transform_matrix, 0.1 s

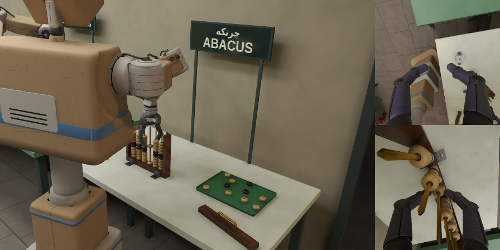R 434 -89 126, 0 0 -100, -73 68 0, 25, tips 0 -20 146, 0 21 147. L 359 329 284, 0 0 -100, 89 -45 0, 39, tips 0 28 146, 0 -28 147. Base. Camera -742 -667 712, 88 31 -35, 34 -94 4
right matrix: -0.679 -0.734 0.003 0.434 -0.734 0.679 -0.004 -0.089 0.001 -0.004 -1.000 0.126; gripper: 0.025; thumb: 0.000 -0.020 0.146; index: 0.000 0.021 0.147
left matrix: 0.449 0.894 -0.002 0.359 0.894 -0.449 -0.002 0.329 -0.003 -0.001 -1.000 0.284; gripper: 0.039; thumb: 0.000 0.028 0.146; index: 0.000 -0.028 0.147
base: 0.000 0.000 0.000

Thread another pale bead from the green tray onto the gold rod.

right matrix: -0.679 -0.734 0.003 0.434 -0.734 0.679 -0.002 -0.089 0.000 -0.004 -1.000 0.151; gripper: 0.040; thumb: 0.000 -0.028 0.146; index: 0.000 0.028 0.147
left matrix: 0.449 0.894 -0.002 0.359 0.894 -0.449 -0.002 0.329 -0.002 -0.001 -1.000 0.284
